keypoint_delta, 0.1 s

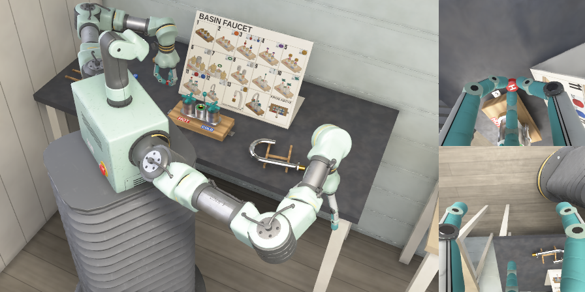R 298 1097 883, 0 100 0, -52 0 85, 142, tips 0 -82 147, 71 41 147, -71 41 147. L -160 1277 1639, 0 100 1, 38 -1 93, 16, tips 0 17 146, 13 -7 146, -14 -8 146. Base. Camera 2205, 2 71 71, 100 -3 0

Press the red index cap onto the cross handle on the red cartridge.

R501500500t500500500 L540461443493501487506500514t500492496i489506494m511506494 B500500500
